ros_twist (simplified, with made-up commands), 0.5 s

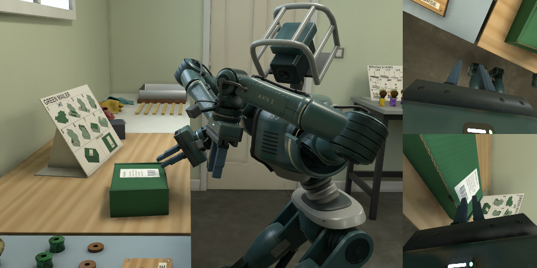R 443 10 114, 82 -26 -51, 52 -3 85, 12. L 356 279 171, 18 0 -98, 0 -100 0, 36. Base. Camera 596 1175 481, -22 -95 -23, -98 22 2

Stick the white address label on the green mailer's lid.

right_twist: {linear: {x: 0.006, y: -0.001, z: 0.050}, angular: {x: 0.09, y: 0.39, z: 0.04}}
right_gripper: {position: 0.033}
left_twist: {linear: {x: 0.000, y: 0.000, z: 0.000}, angular: {x: 0.00, y: 0.00, z: 0.00}}
left_gripper: {position: 0.036}
cmd_vel: {linear: {x: 0.000, y: 0.000}, angular: {z: 0.000}}
